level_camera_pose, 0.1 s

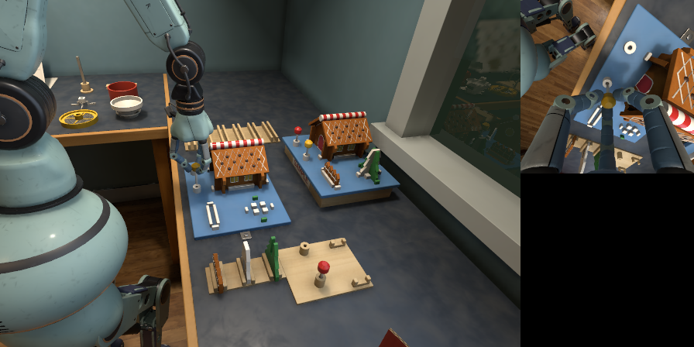R -138 442 632, 0 100 -1, 96 0 27, 16, tips 0 -15 146, 15 9 146, -14 8 146. Base. Camera 532, 3 58 81, 100 -5 0
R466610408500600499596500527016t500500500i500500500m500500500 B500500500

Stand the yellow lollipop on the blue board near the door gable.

R466611408501600500596499527001t500511495i488493494m512493494
